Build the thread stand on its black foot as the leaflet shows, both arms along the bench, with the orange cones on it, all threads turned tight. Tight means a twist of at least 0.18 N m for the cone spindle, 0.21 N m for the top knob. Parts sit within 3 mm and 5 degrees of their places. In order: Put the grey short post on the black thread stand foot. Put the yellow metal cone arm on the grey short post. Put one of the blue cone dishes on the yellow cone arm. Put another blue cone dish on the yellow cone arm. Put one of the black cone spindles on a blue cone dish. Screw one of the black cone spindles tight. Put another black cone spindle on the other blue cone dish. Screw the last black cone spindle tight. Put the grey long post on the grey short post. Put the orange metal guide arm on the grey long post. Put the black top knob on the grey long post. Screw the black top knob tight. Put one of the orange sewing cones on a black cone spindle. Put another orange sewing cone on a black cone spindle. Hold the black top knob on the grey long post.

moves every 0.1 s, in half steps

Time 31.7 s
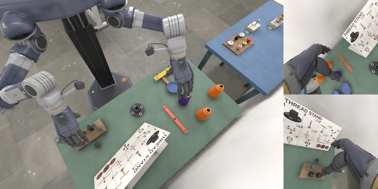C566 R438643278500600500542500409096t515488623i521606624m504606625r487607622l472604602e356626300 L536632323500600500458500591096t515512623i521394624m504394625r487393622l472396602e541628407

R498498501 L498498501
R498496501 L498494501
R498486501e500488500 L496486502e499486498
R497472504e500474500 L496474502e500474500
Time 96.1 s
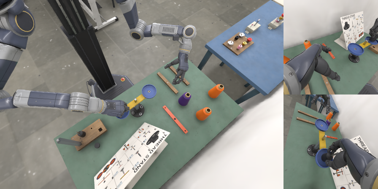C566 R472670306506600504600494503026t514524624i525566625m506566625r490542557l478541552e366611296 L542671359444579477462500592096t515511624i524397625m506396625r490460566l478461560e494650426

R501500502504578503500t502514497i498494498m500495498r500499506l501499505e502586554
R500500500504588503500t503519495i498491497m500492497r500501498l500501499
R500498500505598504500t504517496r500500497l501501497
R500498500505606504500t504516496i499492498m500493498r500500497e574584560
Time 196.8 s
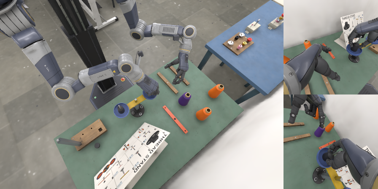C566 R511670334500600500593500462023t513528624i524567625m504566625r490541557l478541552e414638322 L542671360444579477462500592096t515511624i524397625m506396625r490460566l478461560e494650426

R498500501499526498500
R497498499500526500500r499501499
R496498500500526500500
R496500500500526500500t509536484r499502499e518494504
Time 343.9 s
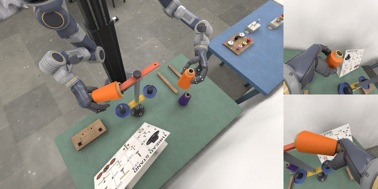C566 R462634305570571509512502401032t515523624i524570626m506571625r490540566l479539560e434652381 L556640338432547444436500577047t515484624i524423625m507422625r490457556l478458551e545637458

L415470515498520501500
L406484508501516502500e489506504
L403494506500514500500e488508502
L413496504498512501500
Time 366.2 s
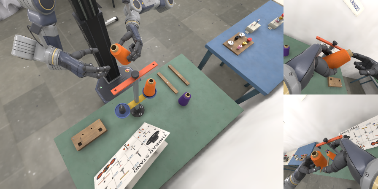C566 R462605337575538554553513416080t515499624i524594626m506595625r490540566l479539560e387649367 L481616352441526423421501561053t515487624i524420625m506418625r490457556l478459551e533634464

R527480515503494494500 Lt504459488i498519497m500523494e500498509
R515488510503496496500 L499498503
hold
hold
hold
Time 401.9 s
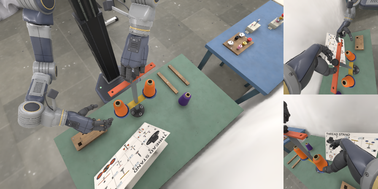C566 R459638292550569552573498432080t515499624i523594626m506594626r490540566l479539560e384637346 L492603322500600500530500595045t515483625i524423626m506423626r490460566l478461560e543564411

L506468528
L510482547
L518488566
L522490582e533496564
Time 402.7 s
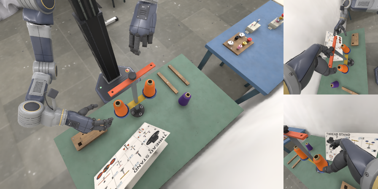C566 R459638292550569552573498432080t515499624i523594626m506594626r490540566l479539560e384637346 L498596346500600500530500596045t515483625i524423626m506423626r490460566l478461560e553562432

L504498520
hold
hold
hold
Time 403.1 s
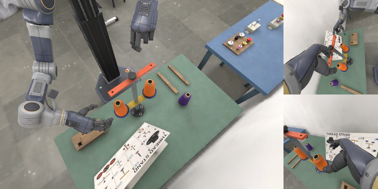C566 R459638292550569552573498432080t515499624i523594626m506594626r490540566l479539560e384637346 L499595349500600500530500596045t515483625i524423626m506423626r490460566l478461560e554562434

hold
hold
hold
hold
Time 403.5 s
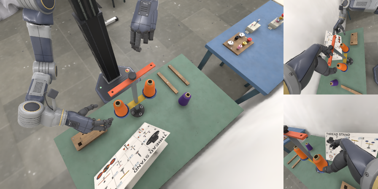C566 R459638292550569552573498432080t515499624i523594626m506594626r490540566l479539560e384637346 L499595349500600500530500596045t515483625i524423626m506423626r490460566l478461560e554562434

hold
hold
hold
hold
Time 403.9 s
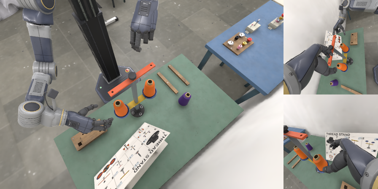C566 R459638292550569552573498432080t515499624i523594626m506594626r490540566l479539560e384637346 L499595349500600500530500596045t515483625i524423626m506423626r490460566l478461560e554562434

done
